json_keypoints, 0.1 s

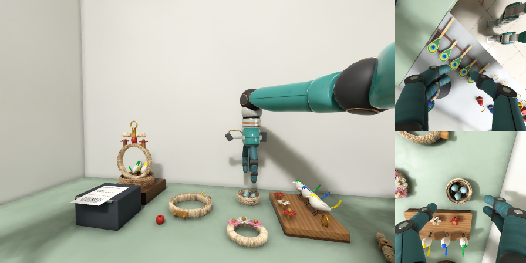R 575 -530 95, 0 -1 -100, 75 -66 1, 88, tips 0 -54 146, 12 52 147, -12 52 147. L 510 133 183, 0 -1 -100, -99 14 0, 38, tips 0 28 145, 12 -27 147, -12 -27 147. Base. Head -34 2. Camera 180 -51 253, 83 -56 -4, -56 -83 0
{"right": {"points": [574.7, -528.4, 214.6, 534.8, -493.7, 94.1, 615.5, -565.6, 95.1], "thumb": [0.0, -53.6, 145.6], "index": [11.5, 51.5, 146.6], "middle": [-11.5, 51.5, 146.6]}, "left": {"points": [509.1, 133.6, 303.4, 480.9, 137.0, 183.3, 538.1, 128.9, 183.5], "thumb": [0.0, 27.8, 145.1], "index": [11.5, -27.1, 146.5], "middle": [-11.5, -27.1, 146.5]}, "base": [0.0, 0.0, 0.000], "head": [-0.595, 0.041]}

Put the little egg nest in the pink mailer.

{"right": {"points": [579.3, -519.4, 177.6, 539.6, -485.0, 56.9, 620.3, -556.6, 58.2], "thumb": [0.0, -53.4, 145.6], "index": [11.5, 52.5, 146.6], "middle": [-11.5, 52.5, 146.6]}, "left": {"points": [509.8, 133.6, 303.0, 481.5, 137.0, 182.9, 538.8, 128.9, 183.2], "thumb": [0.0, 27.5, 145.0], "index": [11.5, -27.1, 146.1], "middle": [-11.5, -27.1, 146.1]}, "base": [-0.2, 0.1, 0.000]}
